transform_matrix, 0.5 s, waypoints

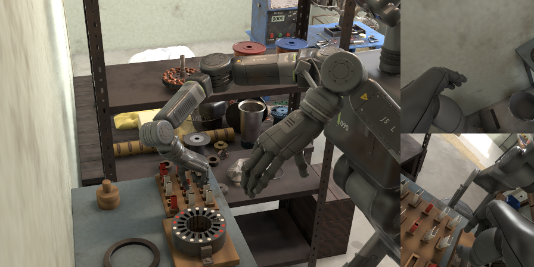R 422 -229 97, 1 0 -100, -99 10 -1, 13, tips 15 27 125, 15 67 125, 7 43 74, -10 40 66, -21 39 60. L 424 239 432, 0 0 -100, -100 0 0, 96, tips 15 12 123, 21 -106 124, 4 -106 125, -13 -107 122, -28 -104 102. Camera 806 901 964, -29 -81 -50, -94 34 0
right matrix: -0.103 -0.995 0.006 0.422 -0.995 0.103 0.000 -0.229 0.000 -0.006 -1.000 0.097; gripper: 0.013; thumb: 0.015 0.027 0.125; index: 0.015 0.067 0.125; middle: 0.007 0.043 0.074; ring: -0.010 0.040 0.066; little: -0.021 0.039 0.060
left matrix: 0.000 -1.000 -0.001 0.424 -1.000 0.000 0.001 0.239 -0.001 0.001 -1.000 0.432; gripper: 0.096; thumb: 0.015 0.012 0.123; index: 0.021 -0.106 0.124; middle: 0.004 -0.106 0.125; ring: -0.013 -0.107 0.122; little: -0.028 -0.104 0.102

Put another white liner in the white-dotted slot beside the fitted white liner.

right matrix: -0.103 -0.995 0.005 0.423 -0.995 0.103 -0.001 -0.243 0.000 -0.005 -1.000 0.082; middle: 0.007 0.044 0.075
left matrix: 0.000 -1.000 -0.001 0.424 -1.000 0.000 0.000 0.239 0.000 0.001 -1.000 0.431
